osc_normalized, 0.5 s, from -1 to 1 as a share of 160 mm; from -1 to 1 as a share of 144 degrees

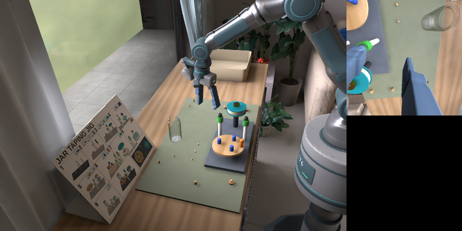R 561 -231 182, 4 -5 -100, 74 -67 6, 71. Base. Camera 677 841 856, 1 -82 -57, -100 4 -8

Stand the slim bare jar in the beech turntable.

[0.741, 0.074, -0.057, 0.012, 0.014, 0.010, -0.57, 0.000, 0.000, 0.000]
